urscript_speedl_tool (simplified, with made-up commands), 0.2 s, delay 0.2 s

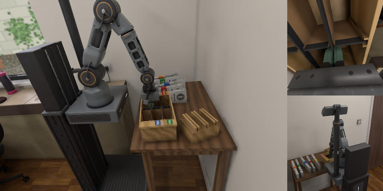R -16 495 747, 0 100 0, -100 0 2, 2. Base. Camera 606, -6 49 87, 99 12 0

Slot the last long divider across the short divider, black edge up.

speedl(in_tool([0.000, 0.000, 0.000, 0.00, 0.00, 0.00]), a=5)
rq_move(211)
set_base([0.000, 0.000, 0.00])
